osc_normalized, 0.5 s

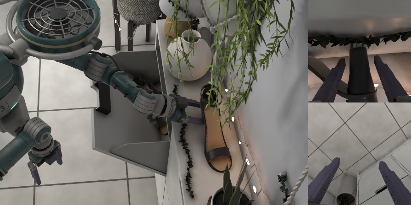R 292 -9 845, 0 0 -100, 0 100 0, 80. L 562 431 929, 54 68 -50, -78 62 0, 58. Camera 973 -413 2197, -35 49 -80, 78 63 4

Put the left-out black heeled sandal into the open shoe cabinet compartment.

[0.000, 0.000, 0.000, 0.000, 0.000, 0.000, -1.00, 0.008, 0.008, -0.005, -0.002, 0.007, 0.004, 0.55]
